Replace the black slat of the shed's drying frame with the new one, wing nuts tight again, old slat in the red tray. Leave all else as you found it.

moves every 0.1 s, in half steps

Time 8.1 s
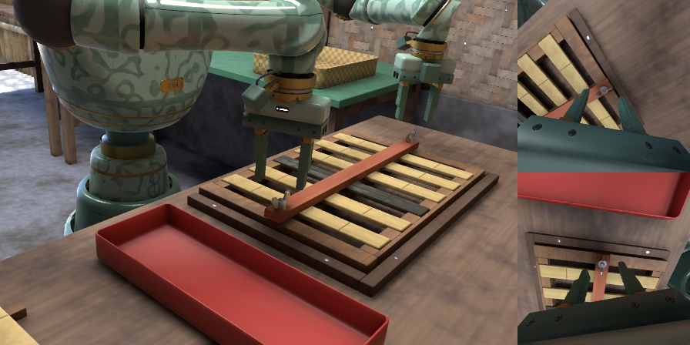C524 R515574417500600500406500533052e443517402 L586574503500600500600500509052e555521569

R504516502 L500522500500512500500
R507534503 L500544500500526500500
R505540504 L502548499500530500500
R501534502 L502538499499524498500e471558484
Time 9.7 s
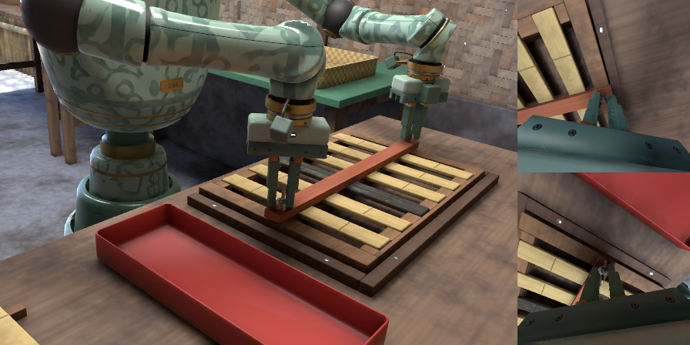C524 R516583417500600500400500494015e445519403 L586585503500600500593500536016e550532566

R502498499500408500500 L501498502502382499500
R502498499500410500500 L501498502502382499500
R500498500500410500500 L501498502502382499500
R501498502500410500500 L501498502502382499500
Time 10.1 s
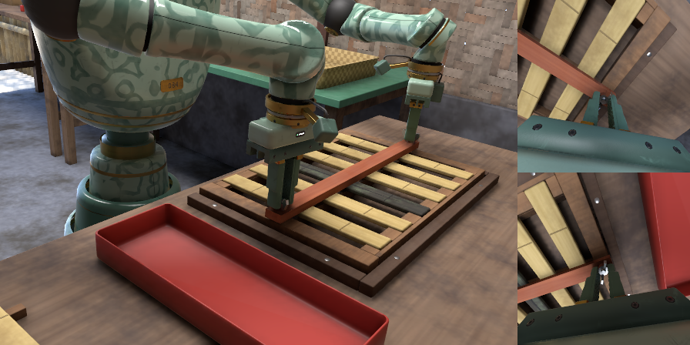C524 R515583417500600500433500426015e446515402 L586585503499600499520501598016e551530566

R501498502500410500500 L502498503502384499500e500500500
R501498502500410500500 L502498503502384499500
R501498502500410500500 L501498502502382499500
R500498503500410500500 L500498503502380499500
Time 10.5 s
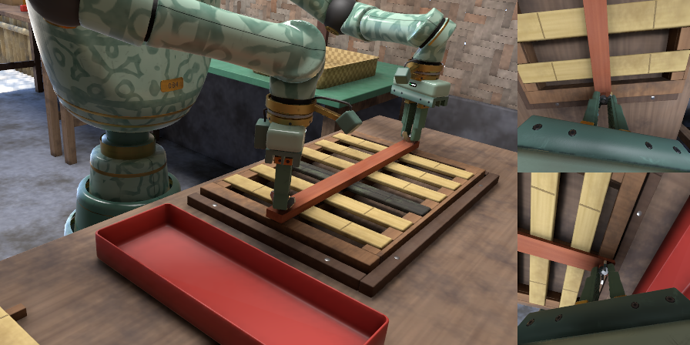C524 R516583417500600500494500400015e447511402 L586585503500600499437501578016e551530567

R500498503501410502500 L500498503502382499500
R500498503501408502500 L500498503500382500500
R500498503500408500500 L500498503500382500500
R501498504502410499500 L498498504503384500500
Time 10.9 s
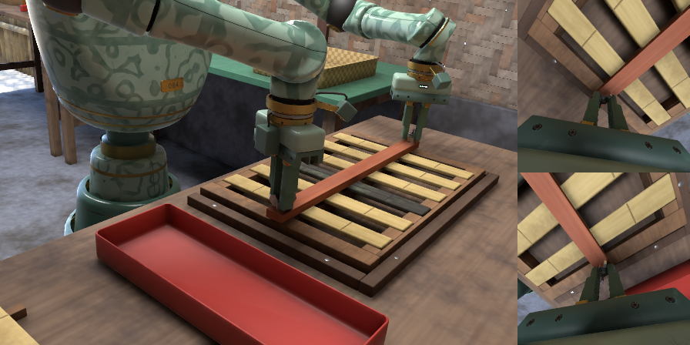C524 R516583416500600499559500419015e448507402 L587585503501600499400501500016e552528567

R499498506503410500500e503494500 L498498504503382500500
R499498506501410502500 L498498504500382500500
R499498506501410502500 L497498502500382500500
R499498506503410500500 L497498502501382502500e502498499
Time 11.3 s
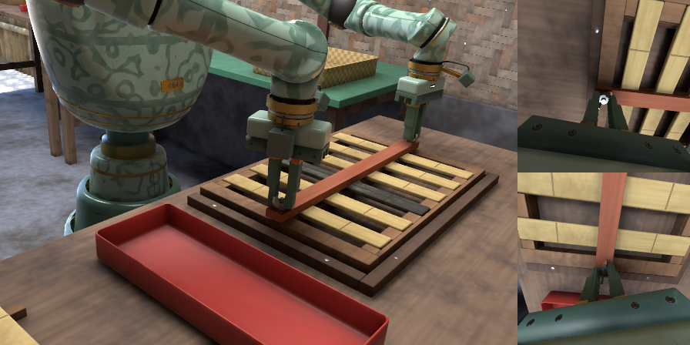C524 R516583416500600499594500465015e449505402 L587584503501600500428500430016e552527568

R499498506503410500500 L497498502501382502500
R499498506503410500500 L496498501500382500500
R499498506501410502500 L496498501500382500500
R497498507500410500500 L496498501500384500500
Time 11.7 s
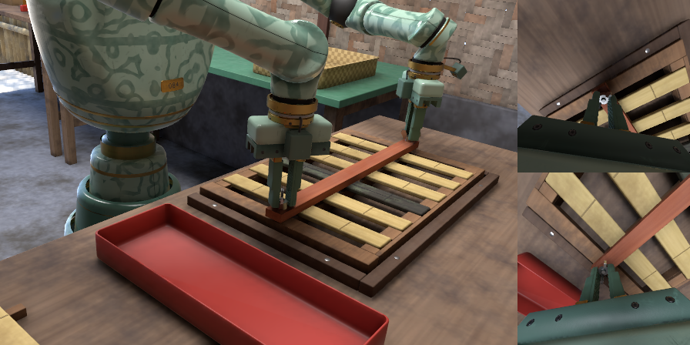C524 R516583416500600499592500540015e450502402 L587584504500600500520500402016e553526568

R496498505501410502500 L496498501500384500500
R498498504501408502500 L494498499500382500500
R498498504501414502500 L496498498500388500500
R497498502501448502500 L496498498500430500500
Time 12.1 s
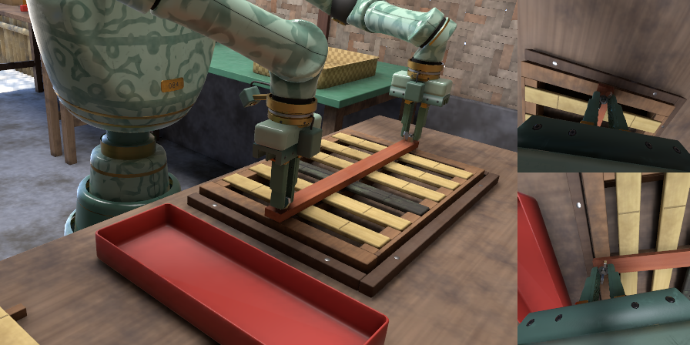C524 R516583417500600500550500586015e451500402 L587584504500600500585500448016e554524568

R497498502501482502500
hold
R498498501500500500500
hold
R498498501500502500536 L498498497498502501536
R498498501500508500500 L498498497498506501500
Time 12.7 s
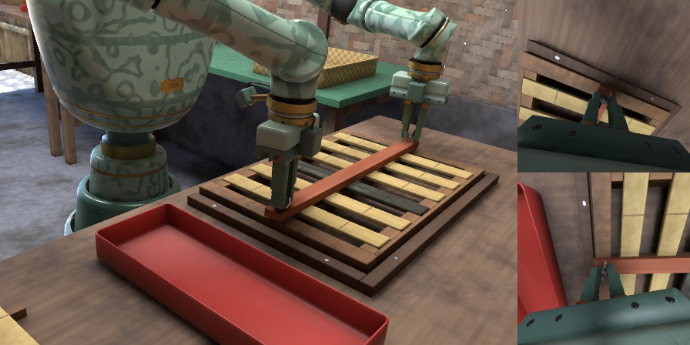C524 R516583417500600500548500588015e451499402 L587584504500600501587500451016e554524568

R498498501500520500500 L497498500500518500500
R497500500500558500500 L498500501500558500500
R500500500500598500500 L500500500500598500500
R500498500500618500500 L499500498498616501500
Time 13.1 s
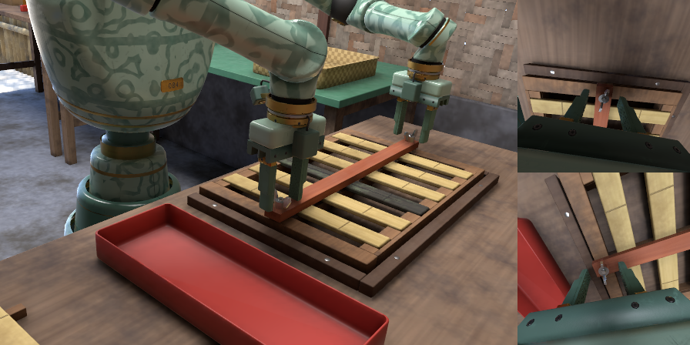C524 R516583417500600500573500569051e450501402 L586584504500600500569500427052e554524568

R498498501500620500500 L500498500498618501500
R498500501499620498500 L498498501500620500500
R500500500499620498500e492522499 L498498501500622500500
R499500498500620500500 L498500501500620500500
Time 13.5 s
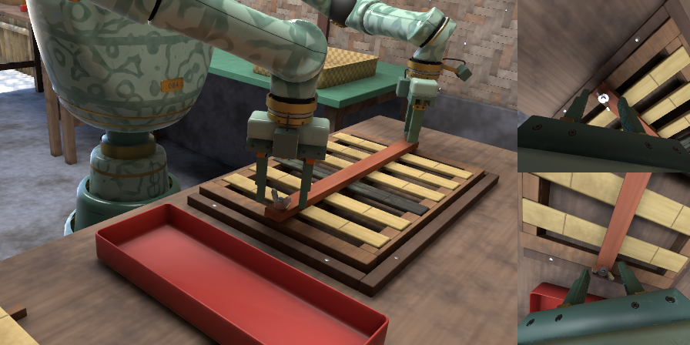C524 R516583417500600500597500475051e449504402 L586584504500600500475500403052e553526568

R499500498500618500500 L500500500500618500500e493514497
R498500501498618501500 L500500500500618500500
R498498501497618500500 L498500501500618500500
R500498500499618498500 L500498500500618500500
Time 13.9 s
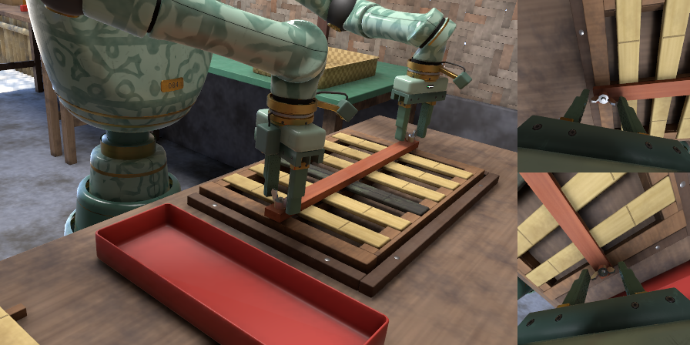C524 R516583417500600500541500409051e448508402 L586584504500600500409500458052e552528567

R500498500499620498500 L500498500500620500500
R498500501500620500500 L498500501498620501500
R498500501500618500500 L498500501498620501500
R498500501498618501500 L500498500500620500500
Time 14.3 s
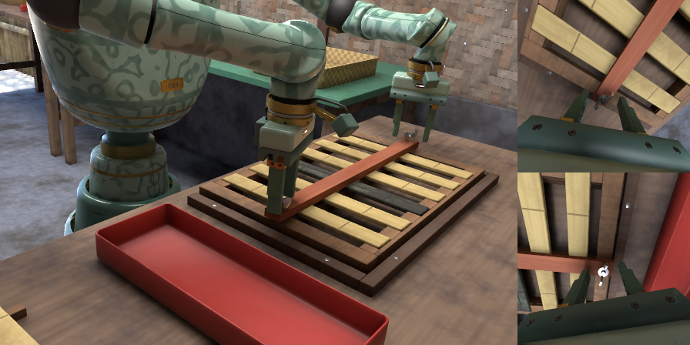C524 R516583417500600501454500411051e446512402 L586584504500600499411500546052e551529567

R500500500498620501500 L500498500500618500500
R500498500499620498500e492530506 L500498500500618500500
R498498501499618498500 L498498501500618500500
R498500501498618501500 L498498501499620498500
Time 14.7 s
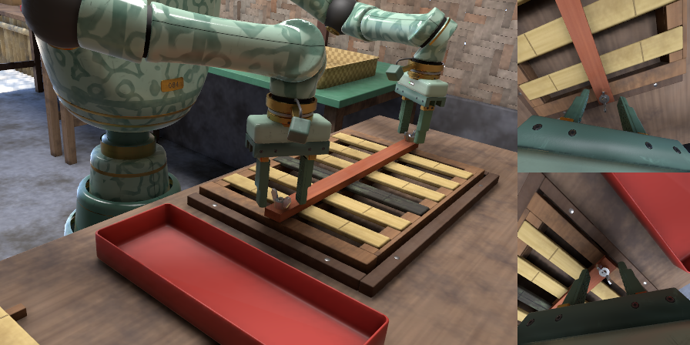C524 R516582417500600500405500469051e445518403 L586584503500600500469500595052e551530566

R498500501498620501500 L498500501498620501500
R500500500499618498500e498514504 L500500500498618501500
R500500500499620498500e498504501 L500500500500620500500
R498498501500618500500 L497498500500618500500
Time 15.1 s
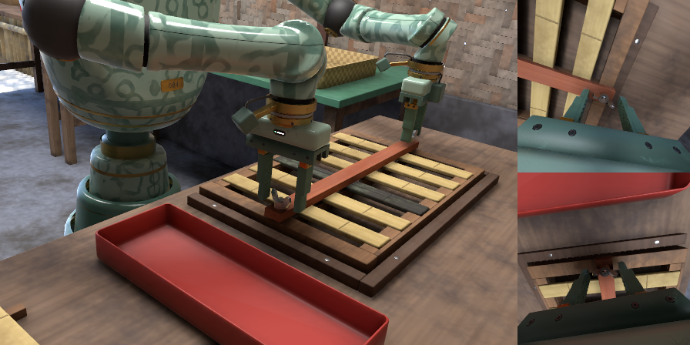C524 R516583417500600500417500555051e444521404 L586584504500600500555500583052e550531566

R498498501500620500500 L498498501498620501500
R498500501500620500500 L500500500498620501500
R500500500499608498500 L500500500500610500500
R500500500497568500500 L498500501500570500500
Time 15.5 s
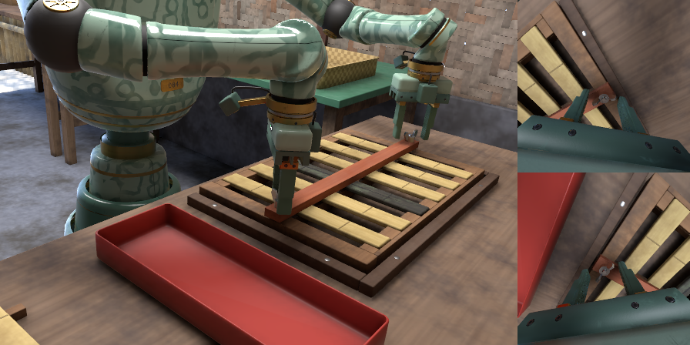C524 R516583417500600500491500600051e443526406 L586584503500600500600500510052e550532565

R498498501500526500500 L498498501
R500498500
hold
hold
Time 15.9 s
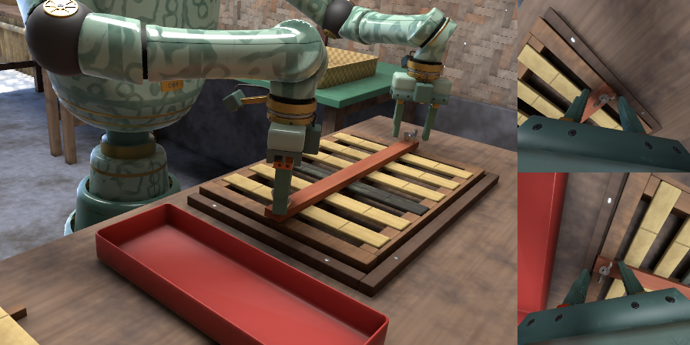C524 R516583417500600500512500599051e443527407 L586584504500600500599500489052e550532566

R498498501500498500460 L500500500500500500460
R498498501500496500460 L500500500500496500460
R498500501500486500460 L500498500500486500466
R500500500500470500480 L498498501500470500500
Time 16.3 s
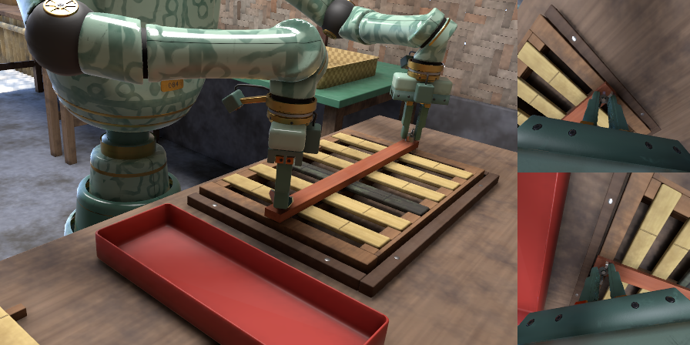C524 R516583417500600500507500600016e443527406 L586584503500600500600501494016e550532565

R499500498500434500500 L498498501499434498500
R499500498500400500500 L498498501500400500500
R499500498500384500500 L498498501502384499500
R499500498500380500500 L498498501502382499500e500500500
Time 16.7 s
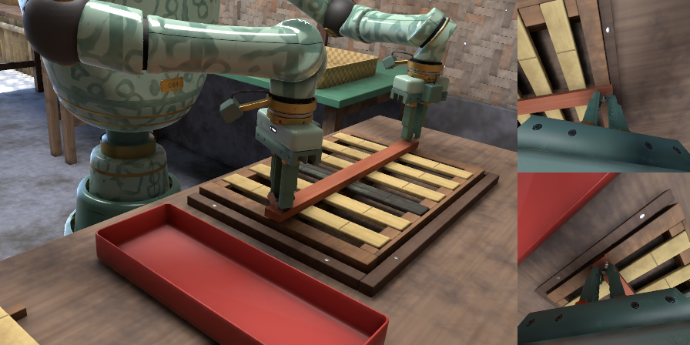C524 R516582417500600501445500584016e444522404 L586584504500600500583500555016e550531566

R499500498498380501500 L500498500502382499500
R499500498498380501500 L500498500502382499500
R499500498500380500500 L500498500500382500500
R499500498500380500500 L500498500500380500500
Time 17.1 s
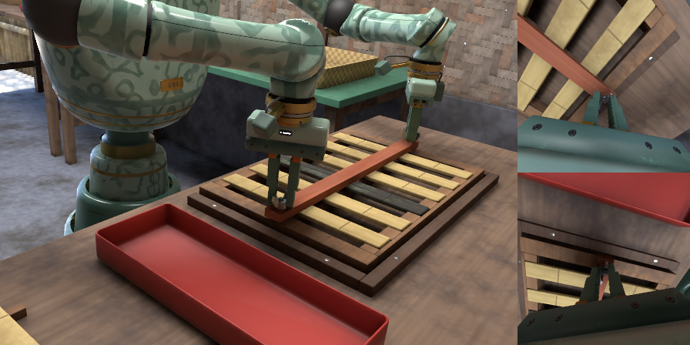C524 R516582417500600501400500509016e445516403 L586584504500600500509500600016e550530567

R500500500500382500500 L500498500502382499500
R502500499500380500500 L500498500502382499500
R502500499500380500500 L500498500500382500500
R502500499500382500500 L500498500500382500500
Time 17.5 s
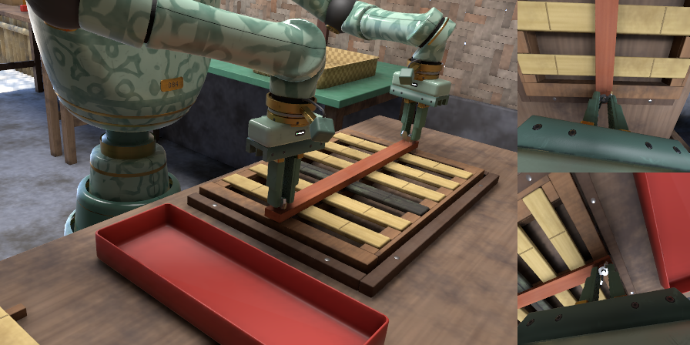C524 R516582417500600501422500437016e447511402 L586584504501600500437500578016e551529567

R500500500500380500500 L500498500500382500500
R500500500500380500500 L500498500500380500500
R500500500500382500500 L500498500500382500500e502500499
R501500502502382499500 L500498500500382500500
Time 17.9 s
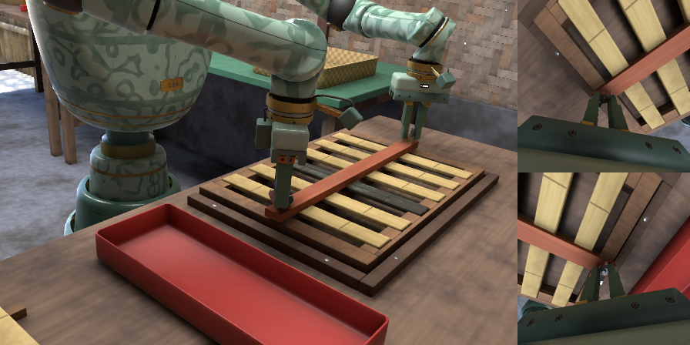C524 R516582417499600500501500400016e448506402 L586584504500600500400500500016e552528567

R501500502502382499500 L500498500500384500500
R501500502502380499500 L500498500502382499500
R501500502500384500500 L500498500502382499500
R501500502500382500500 L500498500500382500500
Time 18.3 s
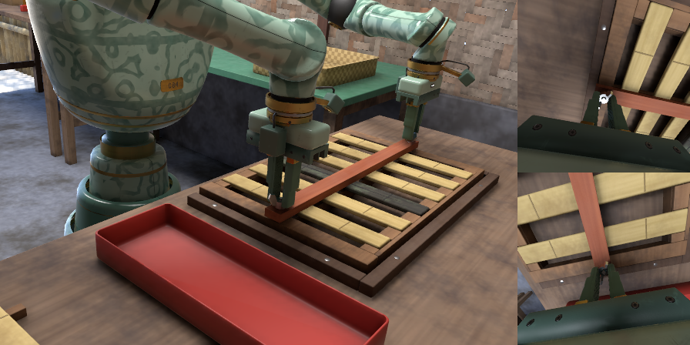C524 R516582417500600500584500446016e449503402 L586584504500600500445500416016e553527567

R501500502501380502500 L500498500500382500500
R501500502501380502500 L500498500502382499500
R500500503500382500500 L500498500502380499500
R500500503500382500500 L500498500502382499500
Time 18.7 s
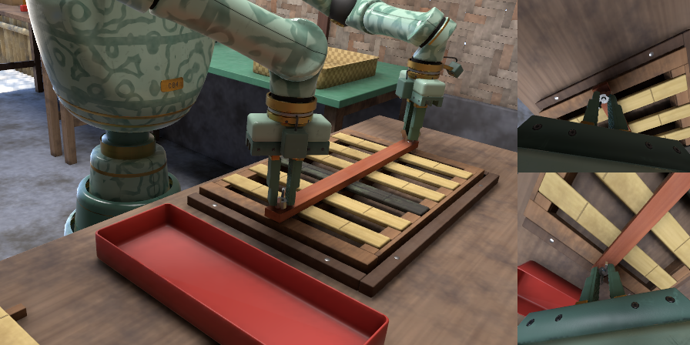C524 R516582417500600499595500532016e451499402 L586584504500600500531500405016e553525568

R500500503501382502500 L500498500500382500500e500498500
R500500503501390502500 L500498500500390500500
R500500503501432502500 L500498500502432499500
R500500503500476500500 L500498500502476499500
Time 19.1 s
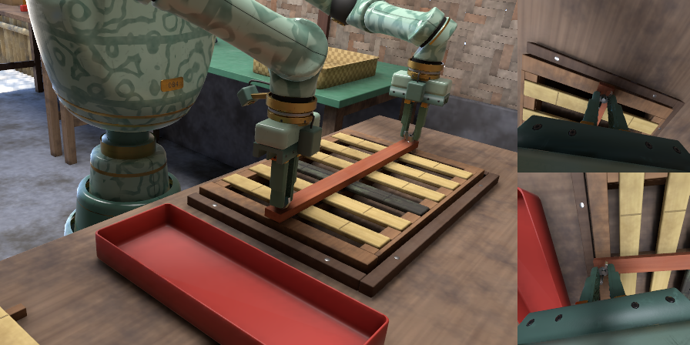C524 R516582417500600500549500587016e452497403 L586584504500600500587501450016e554524568

R498500501500496500500
L500498500499500498500
hold
hold
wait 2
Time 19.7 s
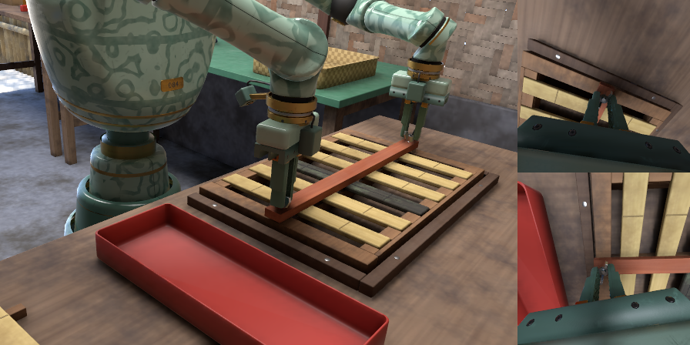C524 R516582417500600500547500588015e452497403 L586584504500600500587500451016e554524568

R500500503500508500536 L500498500500506500536
R500500503500522500500 L500498500500518500500
R500498500500558500500 L498498501500556500500
R499498498500598500500 L498500501500596500500
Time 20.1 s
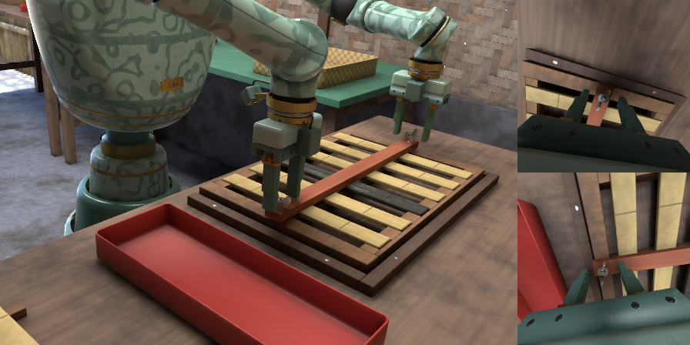C524 R516582417500600500565500576051e452497403 L586584504500600500576500435052e553524568

R499498498500616500500e492518496 L500500500498616501500
R500500500499620498500 L500500500498620501500
R498500501499618498500 L498500501500618500500
R498498501500618500500 L498500501500618500500
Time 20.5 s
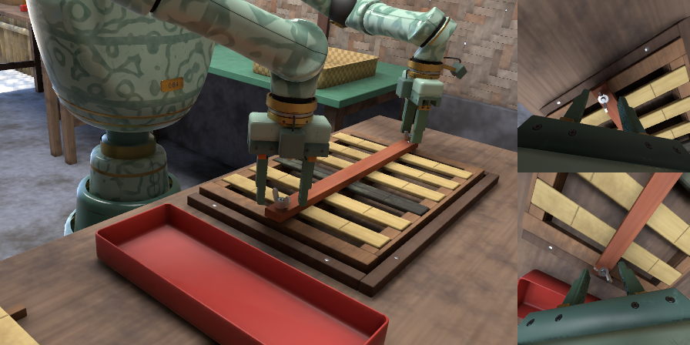C524 R516582417500600500600500497051e450501402 L586584503500600500498500400052e553526567

R500498500500618500500 L500498500500618500500
R500500500499618498500 L500498500500618500500
R500500500499620498500 L498500501498622501500
R498500501500620500500 L498500501498620501500
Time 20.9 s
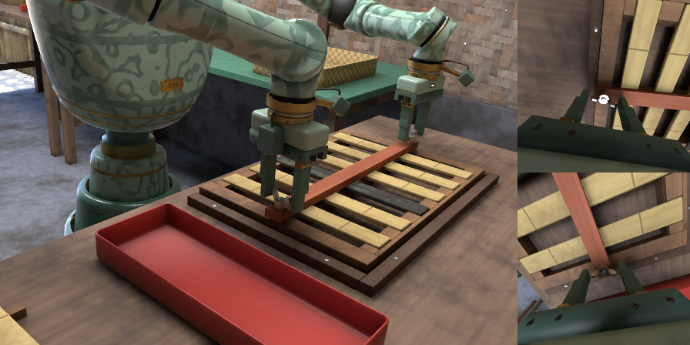C524 R516582417500600500560500420051e449504402 L586584503500600500420500440052e552527567

R498498501498618501500 L498498501500618500500
R497500500498618501500 L500498500500618500500
R499498498499618498500 L500498500500618500500
R500500500499618498500 L498500501500618500500
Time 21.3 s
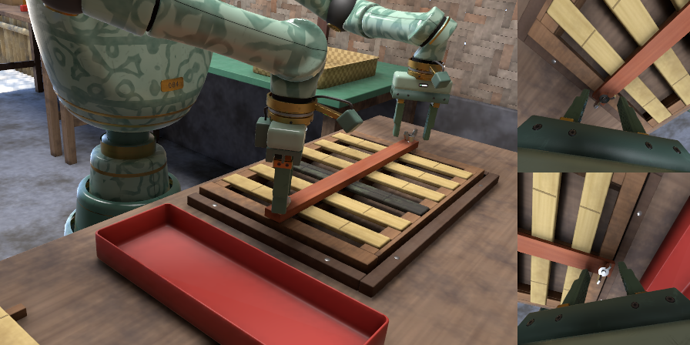C524 R516582417500600500475500403051e447508401 L586584504500600500403500525052e552528567

R501500502500618500500 L498500501500618500500
R500500503500620500500 L500500500500620500500
R498498501497620500500 L500498500500620500500
R497500500498618501500 L498498501498618501500
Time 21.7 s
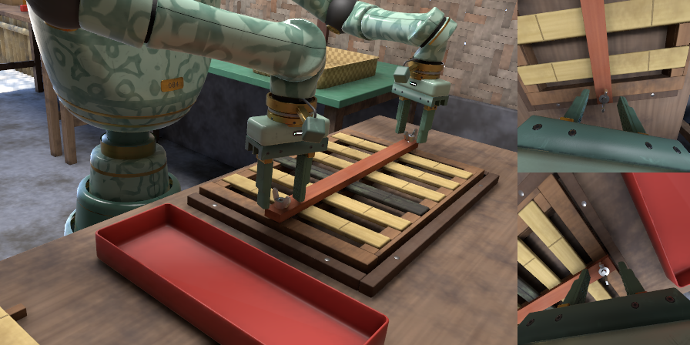C524 R516582417500600500409500459051e446512402 L586584503500600500459500591052e551529566

R500500500500618500500 L498498501498618501500
R500498500500620500500 L500500500500620500500
R498498501500620500500 L500500500499620498500
R498500501497620500500 L498500501498620501500
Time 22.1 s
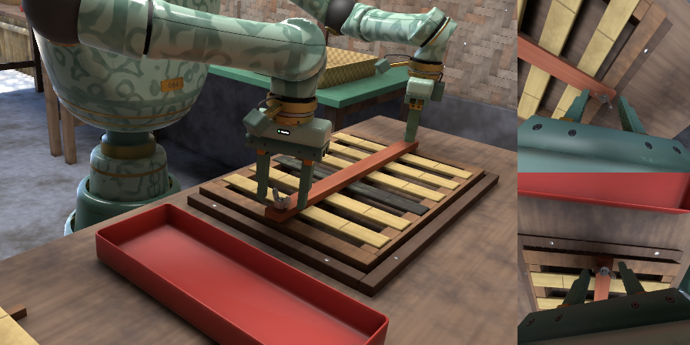C524 R516582417500600501407500535051e445517403 L586584503500600500535500594052e551530566

R498500501497620500500 L498498501498620501500
R500500500500618500500 L500498500498618501500e495512496
R500500500500618500500 L500500500500618500500
R498500501500612500500 L500500500500612500500
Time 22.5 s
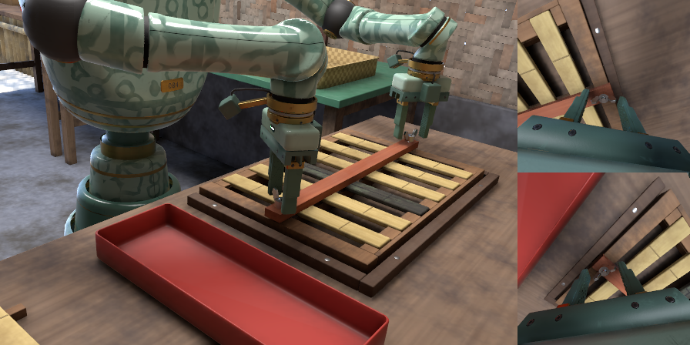C524 R516582417500600500470500595051e444523405 L586584504499600500595501531052e550532566

R498498501499568498500 L498498501500570500500
R498498501500524500500
R500498500500504500500
hold
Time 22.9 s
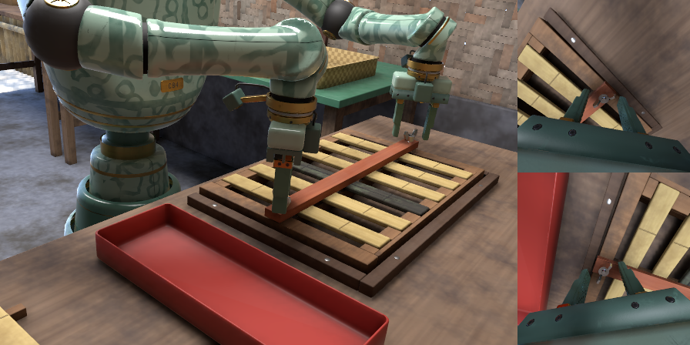C524 R516582417500600500512500599051e444525405 L586584504500600500599500489052e550533565

hold
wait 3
R497498500
hold
hold
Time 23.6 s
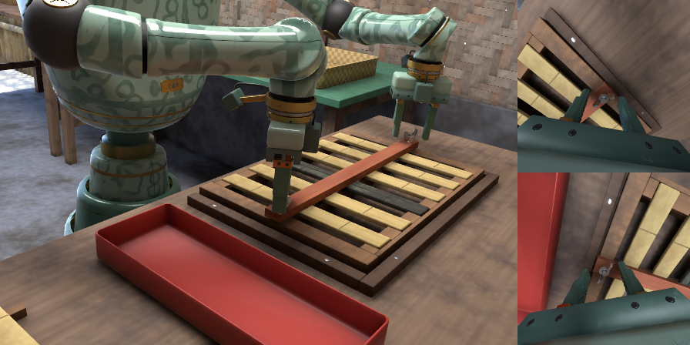C524 R516582417500600500512500599051e444525405 L586584504500600500599500489052e550533565

hold
R500500500500498500460 L500500500500500500460
R500500500500496500460 L500500500500496500460
R498498501500486500460 L500498500500486500460
R498498501500470500500 L500498500500470500483
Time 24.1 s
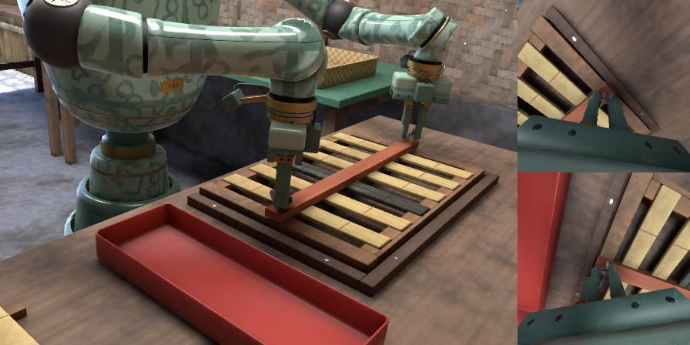C524 R516582417500600500507500600016e444524405 L586584504500600500600500494016e550533565

R498498501500434500500 L500498500499436498500
R498498501500400500500 L500498500499400498500
R498498501500386500500 L500498500500386500500
R498498501500382500500 L500498500502384499500
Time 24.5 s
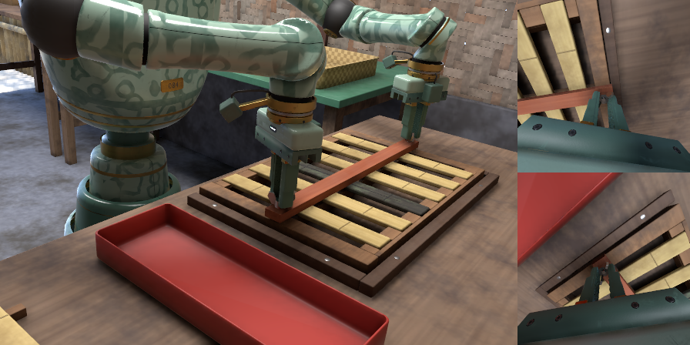C524 R516582417500600500445500584016e444520403 L586584504500600500583500555016e550531566

R498498501500380500500e506480495 L500498500502380499500
R498498501500382500500 L500498500502382499500
R498498501501382502500 L500498500502382499500e500498500
R498498501500382503500 L500498500502384499500
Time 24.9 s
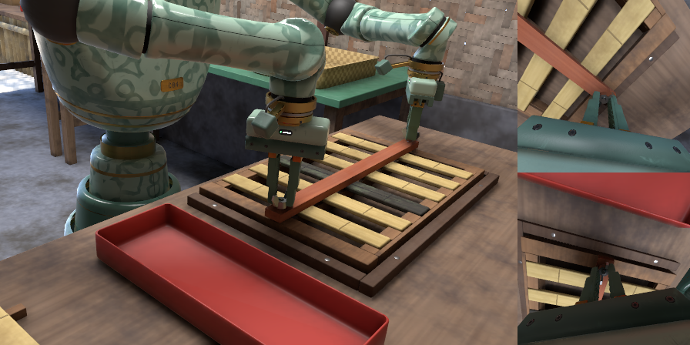C524 R516582417500600500402500520016e445515402 L586584503500600500520500598016e551530566

R498498501500380500500 L500498500502382499500
R498498501500380500500 L500498500502380499500
R498498501500382500500 L500498500502380499500
R498498501500384500500 L500498500500384500500
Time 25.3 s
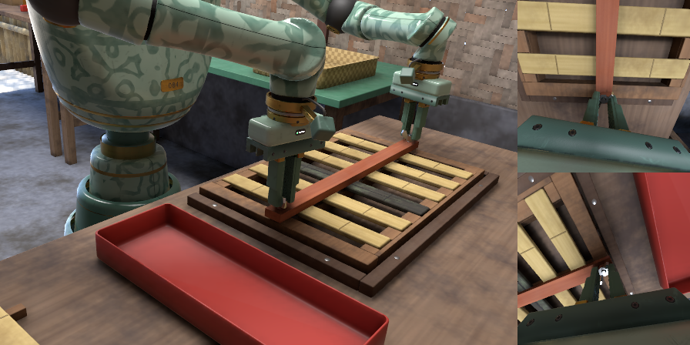C524 R516582417500600500430500428016e447510401 L586584503500600500428500570016e551529567

R498498501501382502500 L500498500500384500500
R498498501501380502500 L500498500502380499500
R498498501500382500500 L500498500502382499500e500498500
R498498501500382500500 L500498500500382500500
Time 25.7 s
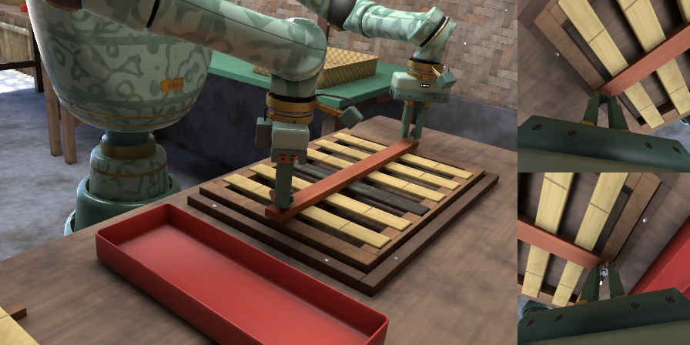C524 R516582417500600500511500401016e448506401 L586584503500600500401500489016e552528567

R498498501501382502500 L500498500500382500500
R498498501501382502500 L500498500502382499500
R498498501500380500500 L500498500502382499500
R498498501500384500500 L498498501502384499500
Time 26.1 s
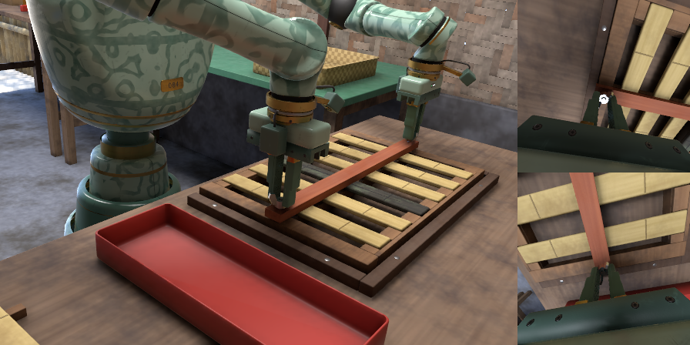C524 R516582417500600500585500447016e449502402 L586584503500600500446500416016e553526567

R498498501501384502500 L498498501500382497500
R498498501501382502500 L498498501500382497500
R498498501501380502500 L498498501500382500500
R498498501500384500500 L498498501500384500500e500498500
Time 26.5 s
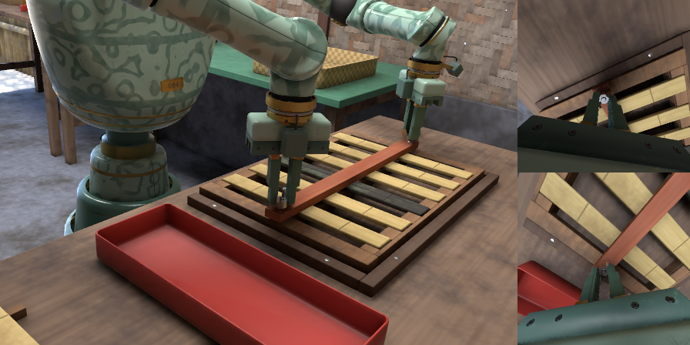C524 R516582417500600500595500532016e451498402 L586584504500600500531500405016e553524568

R498498501500382500500e503494500 L498498501500382500500
R498498501500388500500 L498498501500388500500
R498498501500432500500 L498498501500432500500
R498498501500476500500 L500498500500476500500
